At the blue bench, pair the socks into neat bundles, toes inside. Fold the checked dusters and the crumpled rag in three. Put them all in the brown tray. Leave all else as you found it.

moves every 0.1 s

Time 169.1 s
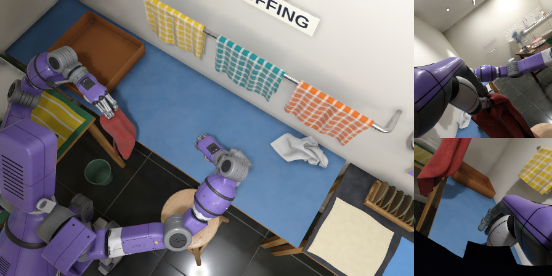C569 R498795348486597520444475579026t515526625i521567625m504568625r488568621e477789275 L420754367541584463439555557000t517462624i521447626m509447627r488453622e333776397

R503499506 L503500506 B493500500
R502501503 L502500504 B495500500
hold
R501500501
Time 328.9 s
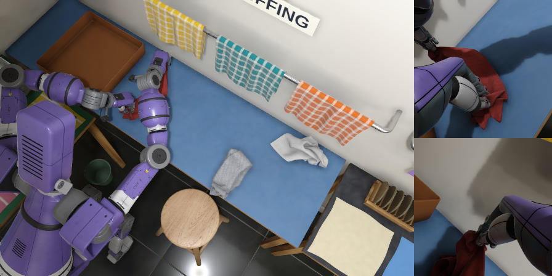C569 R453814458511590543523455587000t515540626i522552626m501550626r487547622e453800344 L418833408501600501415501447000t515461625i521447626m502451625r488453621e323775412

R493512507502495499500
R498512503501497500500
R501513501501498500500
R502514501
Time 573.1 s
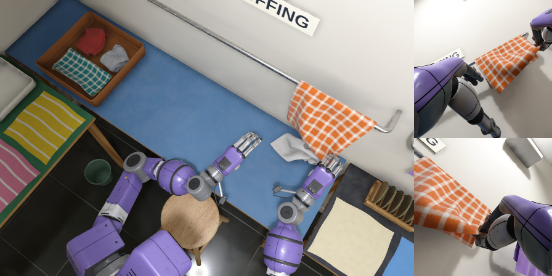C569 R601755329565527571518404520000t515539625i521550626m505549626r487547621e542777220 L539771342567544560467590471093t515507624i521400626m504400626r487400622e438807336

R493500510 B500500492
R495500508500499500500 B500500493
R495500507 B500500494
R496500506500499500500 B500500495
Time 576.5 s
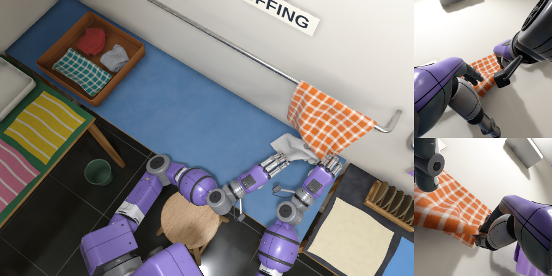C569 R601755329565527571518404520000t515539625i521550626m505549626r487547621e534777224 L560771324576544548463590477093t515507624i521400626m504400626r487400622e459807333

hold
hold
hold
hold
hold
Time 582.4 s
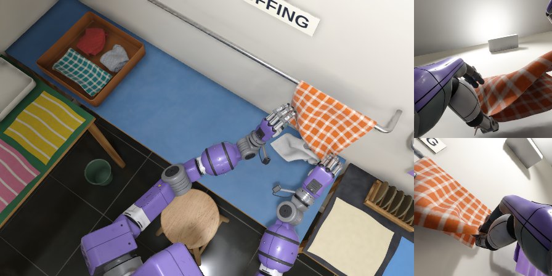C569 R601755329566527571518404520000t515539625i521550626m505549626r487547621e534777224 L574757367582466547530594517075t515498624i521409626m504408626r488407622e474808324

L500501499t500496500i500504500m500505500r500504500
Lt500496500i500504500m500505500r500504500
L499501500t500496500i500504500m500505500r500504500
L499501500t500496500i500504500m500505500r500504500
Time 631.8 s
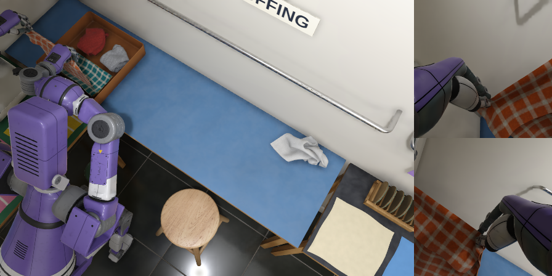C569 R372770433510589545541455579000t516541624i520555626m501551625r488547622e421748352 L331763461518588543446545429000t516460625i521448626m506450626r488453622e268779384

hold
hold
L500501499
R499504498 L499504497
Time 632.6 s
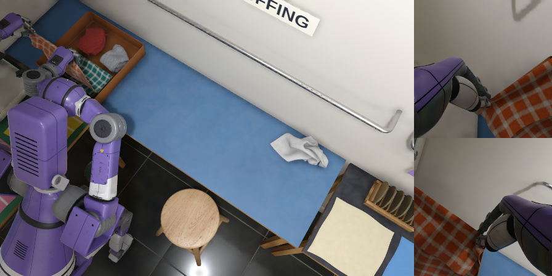C569 R373775434510589544541456580000t516541624i520555626m501551625r488547622e423751353 L332768462517589541445543429000t516460625i521448626m506450626r488453622e268780384

R513514518 L514514519
R513514518 L514515520
R512516517499500500500 L513516519500500500500
R511517516e502510504 L512517517e508499508
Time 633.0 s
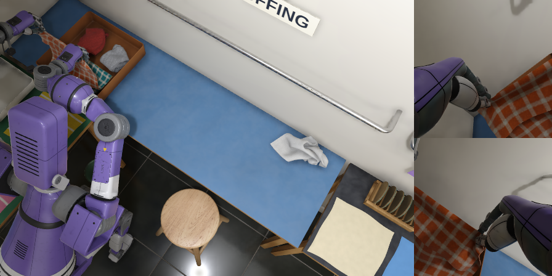C569 R378781441510590542542458580000t516541624i520555626m501551625r488547622e424755356 L338774469517590540444542428000t516460625i521448626m506450626r488453622e272781388

R511518516e501509504 L511518517499500501500
R511518516500501501500e501510504 L511518516
R511518516 L511519516
R510518515499500501500 L511518516500501500500
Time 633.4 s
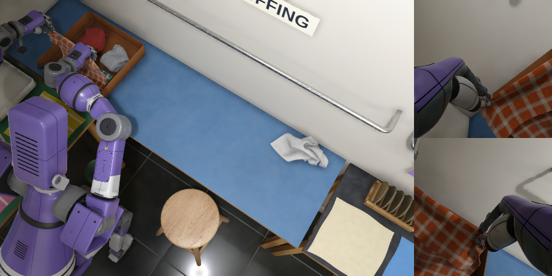C569 R382787447509591541543459580000t516541624i520555626m501551625r488547622e424760357 L342781475516591538444540428000t516460625i521448626m506450626r488453622e276781392

R510518515 L511518516499501500500
R511519515499500500500 L512519516499500501500
R511519515499500500500 L511518516499500501500
R510517514499500501500 L509517514499500501500
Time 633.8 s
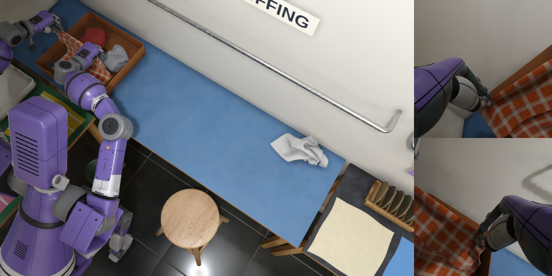C569 R387796454509592539543461581000t516541624i520555626m501551625r488547622e424765359 L347790483515592537443539428000t516460625i521448626m506450626r488453622e280783395

R509515513 L509516513
R507512510 L507513510
R505509507499500500500e498511503 L506509508
R503505504e498510503 L503505504500500500500
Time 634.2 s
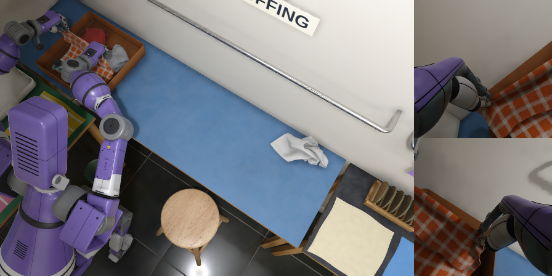C569 R390801458508592538544462582000t516541624i520555626m501551625r488547622e423770360 L350795487515592536443538428000t516460625i521448626m506450626r488453622e284784398

hold
hold
hold
hold
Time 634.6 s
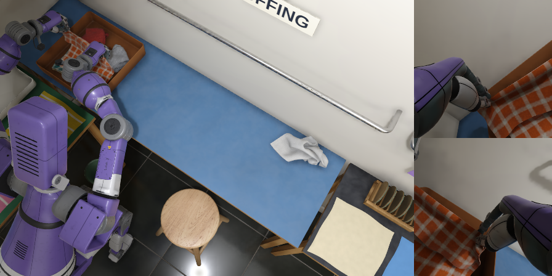C569 R390802458508592538544463582000t516541624i520555626m501551625r488547622e423771361 L350796487515592536442538428000t516460625i521449626m506450626r488453622e284784398

hold
hold
R499502497499499500500 L497502496498499501500
R497505494497498501500 L494506492496498502500
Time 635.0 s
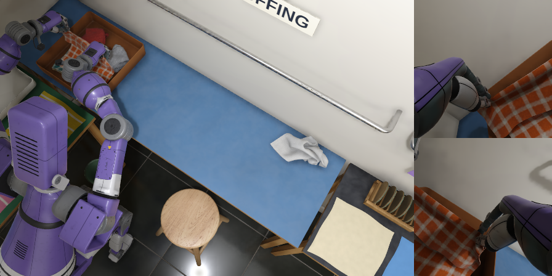C569 R390802458508592537544463582000t516541624i520555626m501551625r488547622e424771361 L350796487515592535443537427000t516460625i521448626m506450626r488453622e284784398

R495508490495498502500 L491509487495497503500
R493511488493497502500 L489512484494496504500
R492513487493498502500 L488514483493496504500
R492514487493499502500 L488515483493497503500
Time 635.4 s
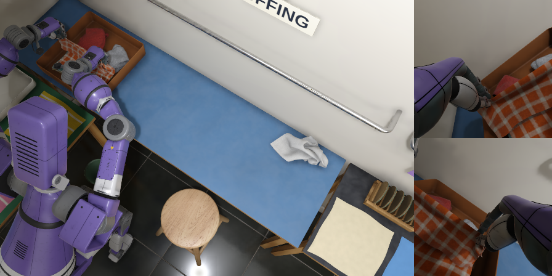C569 R388806454505595531541470586000t516541624i520555626m501551625r488547622e425773360 L346800481509595529445529422000t516460625i521449626m506450626r488453622e280785396

R491514487492499503500 L488516484493498503500
R491515488492499503500 L488516484493498504500
R491515488492499502500 L489517484492497504500
R491515488493499501500 L489518484492497503500
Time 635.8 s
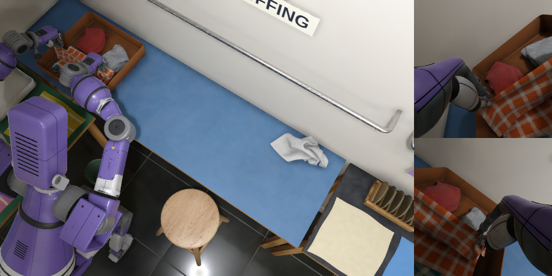C569 R384812448501598521541481589000t516541624i520555626m501551625r488547622e425775361 L341807474504598520446519418000t516459625i521448626m506450626r488453622e277785393

R491514488493500501500e496501501 L489518485493498502500
R492515488493500502500 L490518485493498502500
R492514489492500501500 L490518486492498502500
R493514490492500501500 L491519487492498502500
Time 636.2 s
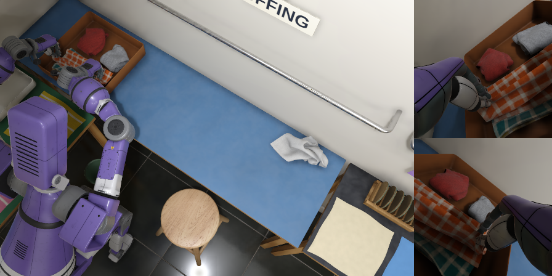C569 R380819442499600509541492591000t516541624i520555626m501551625r488547622e424776361 L336815467500600509449507414000t516459625i521448626m506450626r488453622e273786390

R493512491493500501500 L491518489493498502500
R494511491493500501500 L492517490493499501500
R495509493494500500500 L494514492494499501500
R496507495495500500500 L495511494496499501500
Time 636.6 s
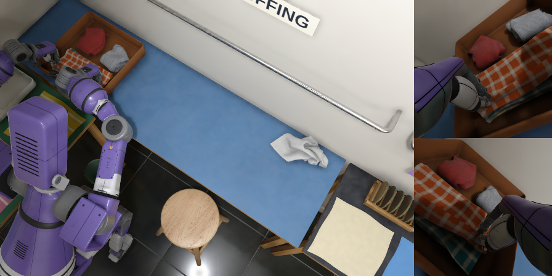C569 R377823439497600501541500591000t516541624i520555626m501551625r488547622e422778362 L333821463498600500451499413000t516459625i521448626m506450626r488453622e272787388

R498504497 L497506497498500501500
L499502499499500500500
R500500500
hold
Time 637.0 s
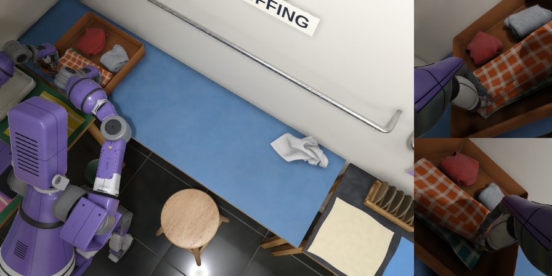C569 R376824438498600497541503591000t516541624i520555626m501550625r488547622e421779362 L332824461498600497451496413000t516459625i521448626m506450626r488453622e271787388

Rt504534481i499476489
Rt502523488i500484493m503495496r499505500 L500500501t503473487i498514493m498506495r499494501
R500500499500501500500t500501498i500501498m502510501r499513502 L500500501500501500500t500497496i499497498m499491499r499487501
R499500499500502499500t499485501i500514500m502517501r499520501 L501500502t500515500i500485500m498485500r499479500
R499500499500502499500t498481501i498515499m501516499r500513500 L501500502500501500500t500519500i501483500m500487499r500484499
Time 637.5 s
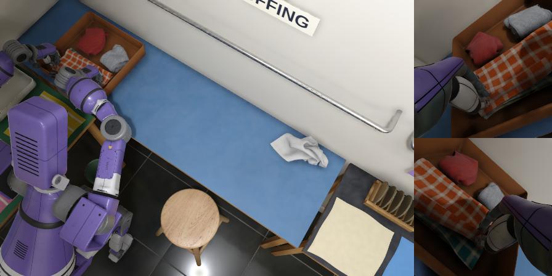C569 R376824438498600497542503591000t517542623i522557625m503556626r487555623e420779362 L332824462497600497451496413000t515458623i520445626m505445625r487445623e271787388

R499500499500502499500t498481502i499513500m501512499r501508499 L502500502500501499500t500519501i501485500m499487500r501489499
R500500499501502500500t499492501i500504500m500505500r501506499 L502500502t500508500i500494499m500493500
R499500499501502500500t500499500m500501500 L501500502501501499500t500501500e500495501
R499500499500502500500m500499500 L501500502501502500500i500501500e501496501
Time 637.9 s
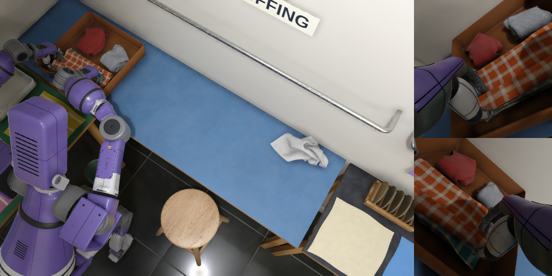C569 R376824437498600498545502589033t515523625i521570625m504570625r488569622e420779362 L333824463498600497449497414032t515477624i521430625m504430625r488430621e272787388

R499500498500502499500i500499500r500501500 L501500502
R499499499 L501501501500501499500
R500500499500501500500 L501500501
R500500500500501500500
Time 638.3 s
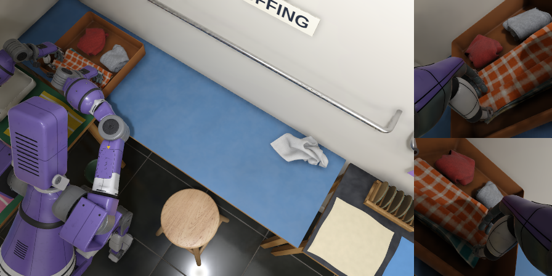C569 R376824437499600498547502588031t515524624i521569625m504569625r488570622e419778362 L334824463499600498448498415031t515476624i521431625m504430625r488430621e272786389

L501500501
hold
hold
hold
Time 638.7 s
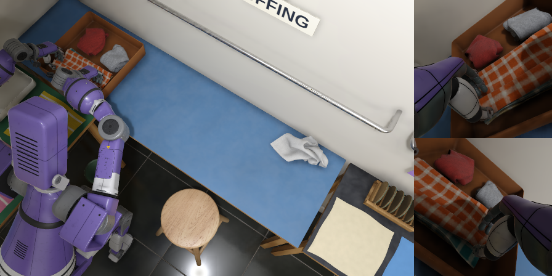C569 R376824437499600498548502588030t515524624i521569625m504569625r488570622e419778362 L334824463499600498448498415031t515476624i521431625m504430625r488430621e272786389

R500486499502500499500 L501487502502503499500
R500472499503500498500 L503474504504505498500
R502465502504501498500e498480497 L505467507504504498500
R505468506504501498500e497481497 L507469509504502498500
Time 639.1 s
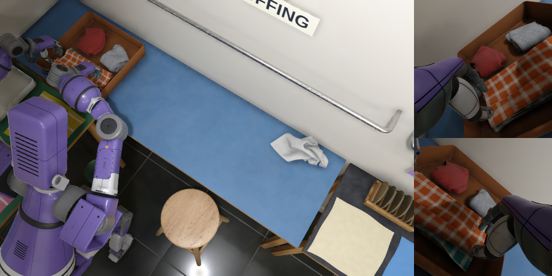C569 R376814437502600503548497588030t515524624i521569625m504569625r488570622e419774362 L335814466501600503444503418031t515476624i521431625m504430625r488430621e273785390

R508469510505500498500e497482498 L509470510504501497500
R510469511505499497500 L509469510505500497500
R511469511505500497500 L510468510505500497500
R510472510505500497500 L510472510505500497500
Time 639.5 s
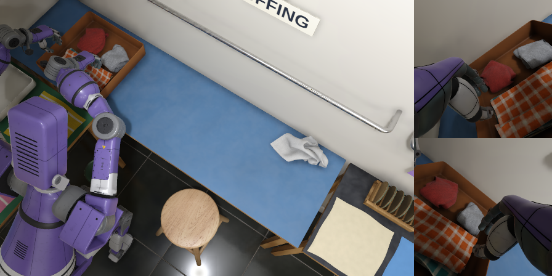C569 R381801442505599510548489587030t515524624i521569625m504569625r488570622e418767360 L339801470506599509443511418031t515476624i521431625m504430625r488430621e277783393

R506482506504500498500 L507482507504500497500
R503493502 L503493502
hold
hold
hold
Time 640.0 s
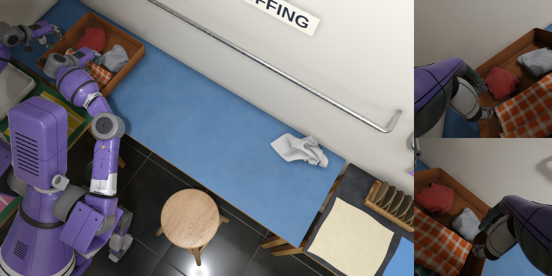C569 R382798443507599512547486587030t515524624i521569625m504569625r488570622e418765360 L341798471508599512444514419031t515476624i521431625m504430625r488430621e278782394

Re499492498
Re499485495
R500500500e496480494
R499501500t500502500i500498500m500498500r500498500e495484495 L500501500t500498500i500502500m500502500r500502500
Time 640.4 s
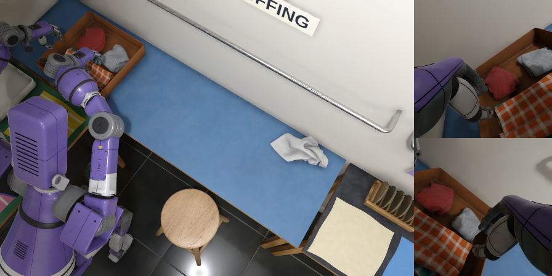C569 R382798443507599512547486587030t515524624i521569625m504569625r488570622e417760358 L341798471508599512444514419031t515476624i521431625m504430625r488430621e278782394

R496509498497501502500t500504500i500495500m500495500r500495500e495493497 L498510497497500502500t500496500i500504500m500505500r500505500
R493519495494501503500t500504500e495505502 L495520494494500504500t500496500i500504500
R492526494493502504500t500502500i500498500m500499500e496511504 L494526492493500505500t500498500i500501500m500501500
R492527494493502504500t501510497i500494498m500498499 L494526492493500505500t501489498i500506499m500503499
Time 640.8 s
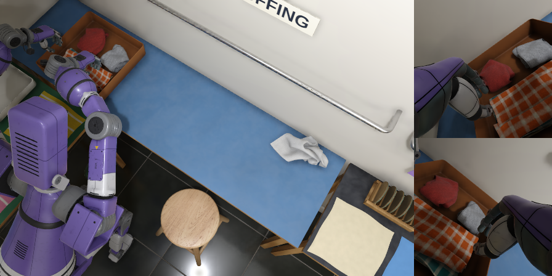C569 R379805441503600506549493587022t515528624i521565625m504565625r488565622e415761359 L339805469503600505443506418023t515472624i521434625m504435625r488435621e278783394

R493526494493502504500t500499500i500499500m500501500 L495526493493500505500t500501500i499500500m499500500
R494527495492502505500t500506499i500496499m500498500 L495527494493500505500t500493498i500504499m500503499
R495529496492503505500t500510497i500494498m500496499 L496528495493500505500t499504501i500499500m500500501
R497527496493503504500t499498501i500502500m500499500e494510503 L496527496493500504500i500499501
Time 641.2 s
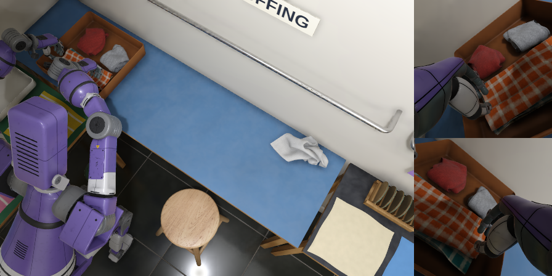C569 R377816439497600495552506585012t516535623i521560624m504563625r488565622e413767361 L337816466496600496443494418015t515467623i521437625m504436625r488435621e278785394

R498518497 L498518498495500503500
R499506499499501501500m500502501 L499507499
Rt500497501i500502501
hold
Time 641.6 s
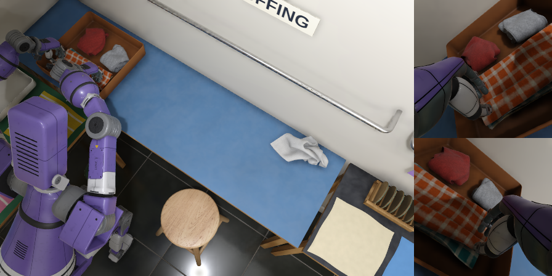C569 R376820438494599491554510584020t515529624i521565625m504564625r488565622e412768361 L336820465494599491444489418020t515471624i521435626m504436626r488435621e279786394

hold
R501502501500498500500 L501502500
R501505501500496500500 L501505501
R501507502500496500500e505509502 L500507501e500502500
R501507502500496500500e504511502 L500507501e499498500
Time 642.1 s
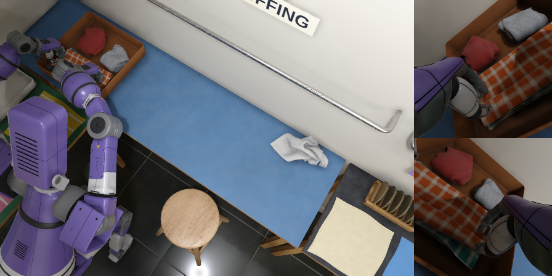C569 R376822438495599491550510586020t515529625i521564625m504564625r488565622e414770361 L336822465494599491444489418020t515471624i521435626m504436626r488435621e279786394

R501506502499496500500e504510502 L500506500e499498499
R501506501500496500500e504509501 L501506500e498501499
R501504501
R500502500500499500500
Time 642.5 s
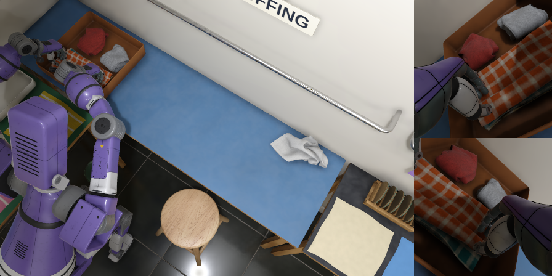C569 R376824439495599491546511588020t515529625i521564625m504564625r488565622e415773362 L336824465494599491444489418020t515471624i521435626m504436626r488435621e278786394

R500500500
hold
R500500500 L500500500
hold
R500501500 L500501500
R500501500
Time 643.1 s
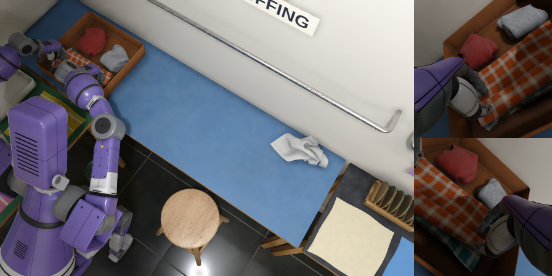C569 R377825439495599490546511588020t515529625i521564625m504564625r488565622e415773362 L336824465494599491444489418020t515471624i521435626m504436626r488435621e278786394

R500501500 L500501500
R500501500 L500501500
hold
R500501500 L499501500
